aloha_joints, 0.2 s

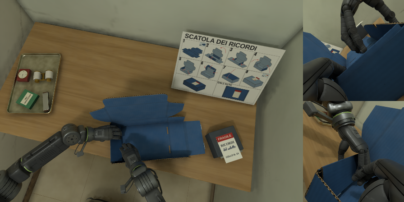R joints 39 40 -47 105 59 -54 9, 529 -86 852, 1 26 -97, 76 62 18, 70, tips 13 -2 105, 17 81 106, 4 81 105, -11 82 102, -23 82 89. L joints 48 21 -54 72 85 -45 -45, 598 -5 817, 14 -32 -94, -36 86 -35, 32, tips 12 -17 104, 18 -62 106, 4 -62 105, -11 -62 102, -23 -63 92. Torso joints 681. Base. Camera 495 -219 1769, 32 10 -94, 27 -96 -1
[0.846, 0.371, -0.942, 1.253, 1.482, -0.781, -0.789, 0.40, 0.012, -0.017, 0.104, 0.018, -0.062, 0.106, 0.004, -0.062, 0.105, -0.011, -0.062, 0.102, -0.023, -0.063, 0.092, 0.679, 0.700, -0.823, 1.828, 1.037, -0.938, 0.152, 0.86, 0.013, -0.002, 0.105, 0.017, 0.081, 0.106, 0.004, 0.081, 0.105, -0.011, 0.082, 0.102, -0.023, 0.082, 0.089, 0.681, 0.000, 0.000, 0.000]

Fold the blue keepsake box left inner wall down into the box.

[0.866, 0.364, -0.964, 1.239, 1.457, -0.804, -0.756, 0.36, 0.012, -0.017, 0.105, 0.018, -0.060, 0.105, 0.004, -0.060, 0.104, -0.011, -0.062, 0.102, -0.023, -0.063, 0.092, 0.765, 0.673, -0.878, 1.973, 0.845, -1.167, 0.333, 0.86, 0.013, -0.002, 0.105, 0.017, 0.081, 0.106, 0.004, 0.081, 0.106, -0.011, 0.082, 0.102, -0.023, 0.082, 0.089, 0.680, 0.000, 0.000, 0.000]
